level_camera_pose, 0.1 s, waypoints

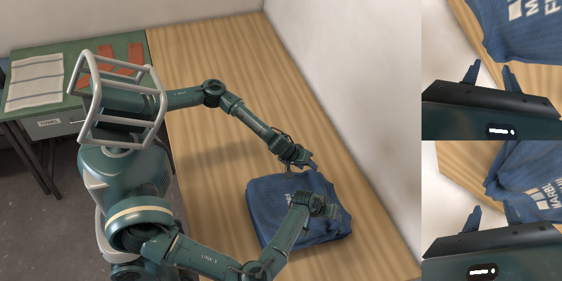R 374 1152 637, 57 79 21, -77 44 46, 48. L 330 1145 836, 62 78 11, -72 51 47, 48. Base. Camera 2114, -2 76 65, 100 3 0
R594788409557579521423544546048 L583786459562578511428551547048 B500500500

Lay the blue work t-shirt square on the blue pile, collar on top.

R595790409555581520417551523048 L583789460560580509421557520048
